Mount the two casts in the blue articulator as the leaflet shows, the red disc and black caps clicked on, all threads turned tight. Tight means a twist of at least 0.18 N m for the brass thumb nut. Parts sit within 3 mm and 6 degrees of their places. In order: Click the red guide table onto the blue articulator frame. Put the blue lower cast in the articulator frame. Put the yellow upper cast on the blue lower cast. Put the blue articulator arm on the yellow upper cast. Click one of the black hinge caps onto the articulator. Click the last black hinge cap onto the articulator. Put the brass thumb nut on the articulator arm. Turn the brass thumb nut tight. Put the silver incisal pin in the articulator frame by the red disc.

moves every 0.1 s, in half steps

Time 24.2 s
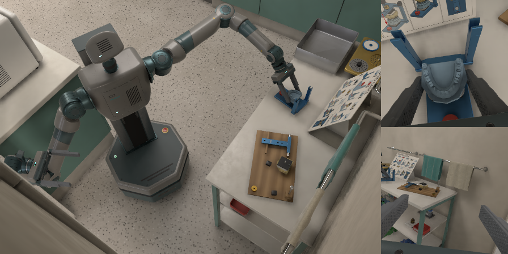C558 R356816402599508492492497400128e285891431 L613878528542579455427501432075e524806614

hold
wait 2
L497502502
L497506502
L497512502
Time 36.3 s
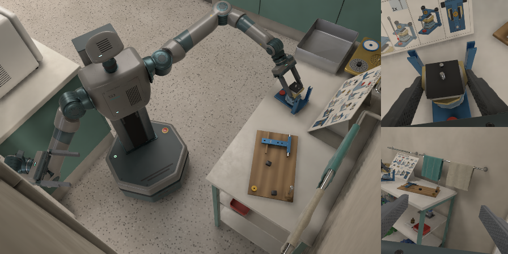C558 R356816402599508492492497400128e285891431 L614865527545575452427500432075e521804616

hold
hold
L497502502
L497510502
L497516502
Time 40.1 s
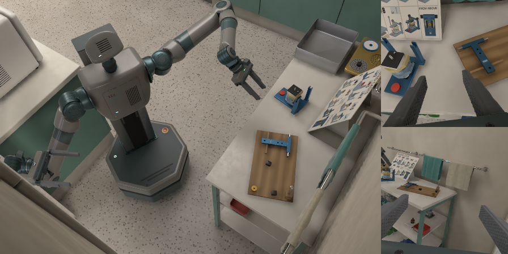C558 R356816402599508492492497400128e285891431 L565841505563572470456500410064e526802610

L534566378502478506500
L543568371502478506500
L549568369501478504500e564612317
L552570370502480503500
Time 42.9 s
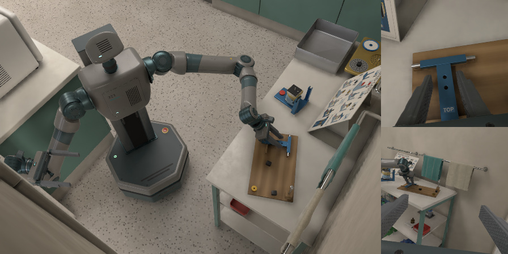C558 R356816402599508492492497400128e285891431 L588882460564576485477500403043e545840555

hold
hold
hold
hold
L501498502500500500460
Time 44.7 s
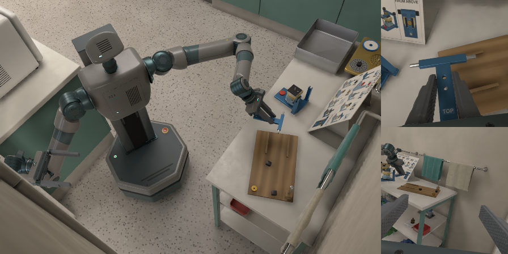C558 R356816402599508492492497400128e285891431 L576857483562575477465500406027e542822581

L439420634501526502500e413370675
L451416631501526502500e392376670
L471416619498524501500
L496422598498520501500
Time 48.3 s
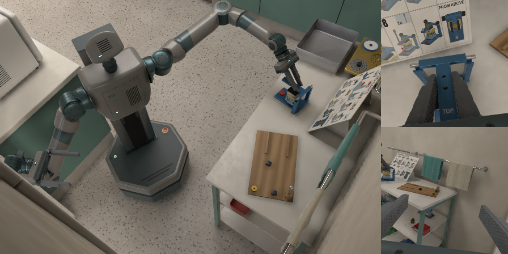C558 R356816402599508492492497400128e285891431 L615856526544575452427500432027e522802615

L498508501
L498508501
L498510501
L496512501
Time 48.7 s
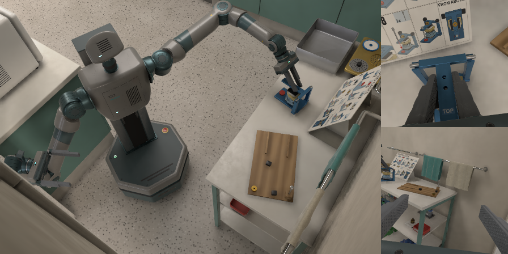C558 R356816402599508492492497400128e285891431 L615858526545575452427500432027e522802615

L496512501
L498510501
L498506501
L498504501
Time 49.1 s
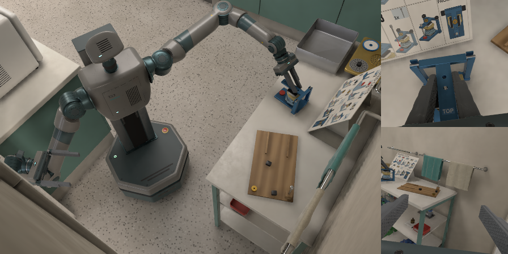C558 R356816402599508492492497400128e285891431 L615861526545575452427500432027e522802615

L497504502
hold
hold
hold
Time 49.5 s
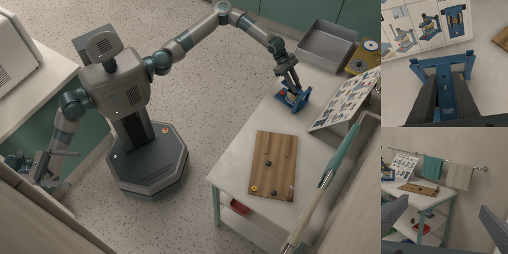C558 R356816402599508492492497400128e285891431 L615861526545575452427500432027e522802615

L497498500
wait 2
L497498500500500500517
hold
L498498501
hold
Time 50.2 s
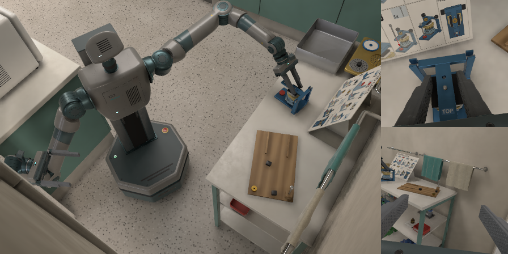C558 R356816402599508492492497400128e285891431 L615861526545575452427500432044e522802615

L498488501
L497470502
L489448498500498500500
L477432492e495498506
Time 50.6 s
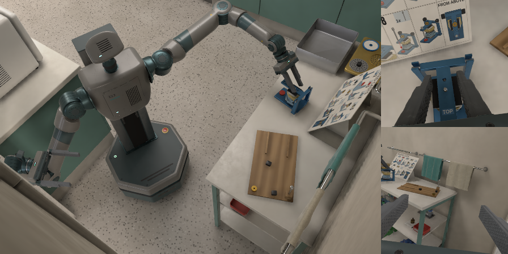C558 R356815402599508492492497400128e285891431 L614856525545575452427500432044e521802615

L453428482500496500500
L426430469500496500500
L395440457500494500500
L372452444500494500500
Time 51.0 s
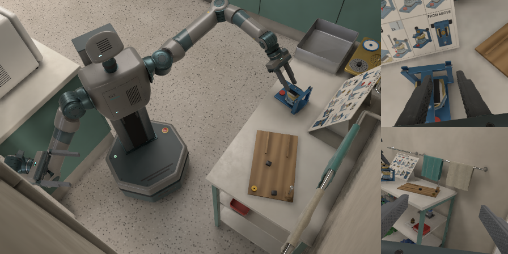C558 R356816402599508492492497400128e285891431 L601845520547575454429500429044e519799618

L356466435500492500509e489486508
L349478429500490500500e504498495
L350490423498490501511e521510478
L354496415498490501500
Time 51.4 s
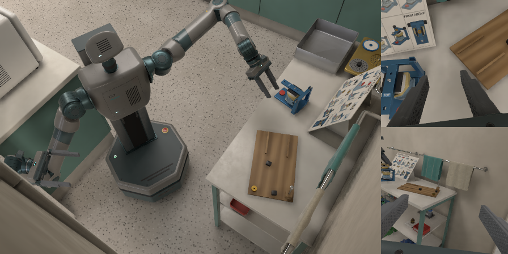C558 R356816402599508492492497400128e285891431 L576842507550575457434501425057e518798618

L368504407498490501500
L387510399501490502500
L414518387500490503500
L442522377498490501500
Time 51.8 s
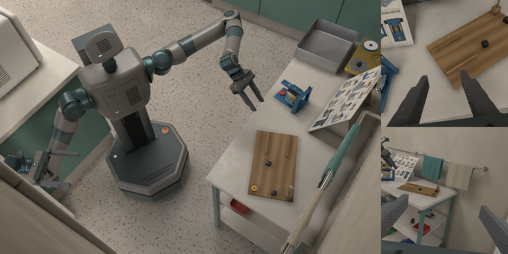C558 R356816402599508492492497400128e285891431 L558844489552575460438500421057e532807602

L468526366498488501500
L490530355500488500500e571606293
L509536347500488500500
L525542345502490499500
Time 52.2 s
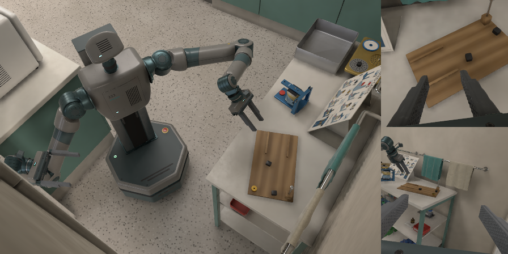C558 R356816402599508492492497400128e285891431 L557850464554576463444500417057e546825569

L534552351500490497500
L538562363499492498500
L535572384499494498500
L529576416499496498500
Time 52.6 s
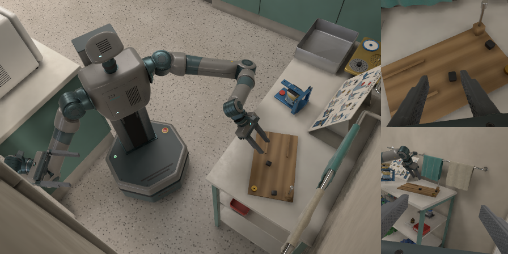C558 R356816402599508492492497400128e285891431 L564861441555576467448500414057e546836543

L520570449
L511556475498498497500
L506538491
L502520499
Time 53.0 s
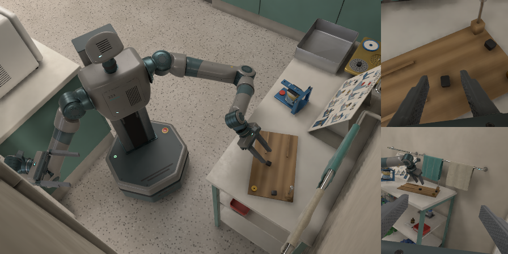C558 R356816402599508492492497400128e285891431 L566870435557575467449500414057e545841538

hold
hold
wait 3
L501498502
L502498503
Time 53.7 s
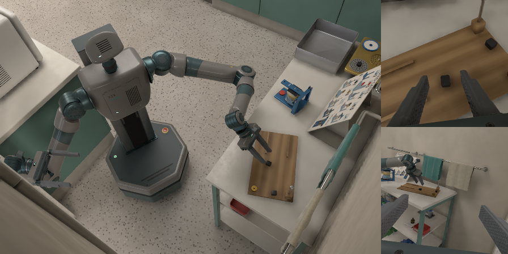C558 R356816402599508492492497400128e285891431 L566871436557575467449500414057e545842538

hold
hold
L500498503
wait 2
L506516498500502500479
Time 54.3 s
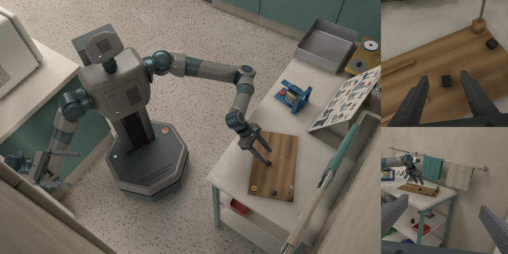C558 R356816402599508492492497400128e285891431 L566871436557575467449500414057e545842539

L513536494501504502500
L517552490
L521556488e497514502
L519552489
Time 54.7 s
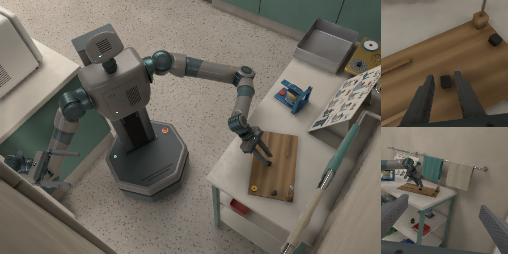C558 R356816402599508492492497400128e285891431 L569878434556576466448500415036e544844539

L516544491
L509528496
hold
hold
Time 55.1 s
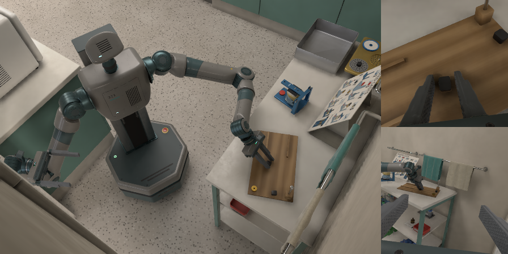C558 R356816402599508492492497400128e285891431 L571884433556576466448500415036e544846539

hold
hold
L498498501500500500464
hold
hold
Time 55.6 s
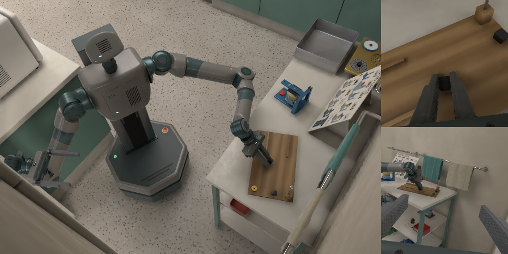C558 R356816402599508492492497400128e285891431 L571885433556576466448500415020e544846539

hold
L500488503
L500472503
L500450514500502500500
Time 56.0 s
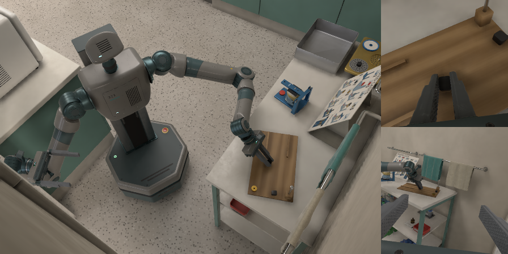C558 R356816402599508492492497400128e285891431 L571882433556576466448500415020e544845539

L499432530
L499418557497504500500
L501410585496506498500
L503412611498508497500
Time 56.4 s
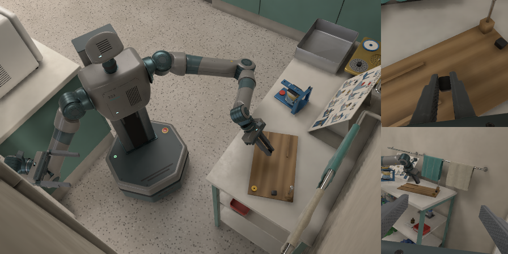C558 R356816402599508492492497400128e285891431 L571868443556575464446500416020e546839547

L504416627497508495500
L506422636495510493500
L508428642494510492500
L512432644494512492500
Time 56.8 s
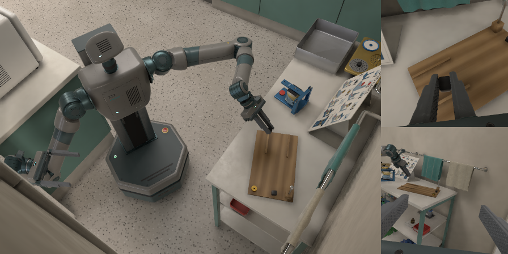C558 R356816402599508492492497400128e285891431 L572855466557571458441500419020e544826573

L514438644494512492500
L519440644497512495500
L528442642500512500500e402378656
L539446634503512505500e404402624
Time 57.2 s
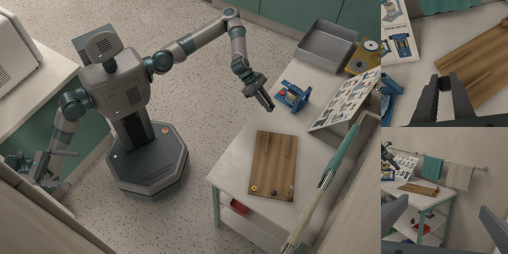C558 R356815402599508492492497400128e285891431 L576846491555569453435500424020e531804604

L553452619505512507500e418430592
L567462597506510508500
L578474575505508507500
L589486549506506505500
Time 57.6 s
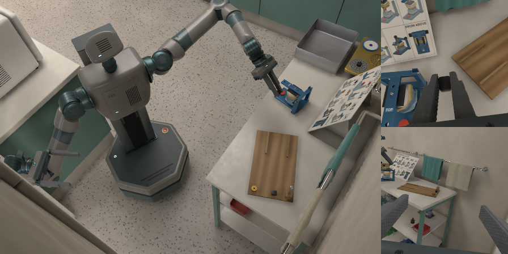C558 R356816402599508492492497400128e285891431 L588840507549573452431499428020e519795616

L604502529505506504500
L610518513505506504500
L609536501504506502500
L590546495
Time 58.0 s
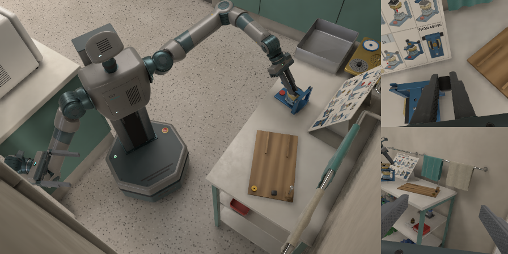C558 R356816402599508492492497400128e285891431 L606844509545576452428499431020e525799611

L563552492502502499500
L537550493500502497500
L515544497
L503530500
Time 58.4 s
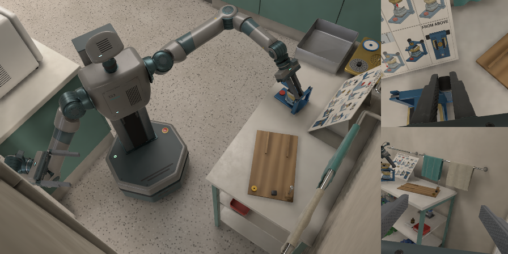C558 R356816402599508492492497400128e285891431 L613852508545575452427500432020e529802606

L498516501
hold
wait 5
L496496501
hold
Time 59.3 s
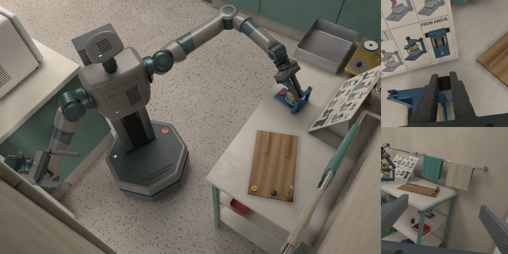C558 R356816402599508492492497400128e285891431 L613854508545575452427500432020e529802606

hold
hold
L497502500
L499506498
L499510498501500502500
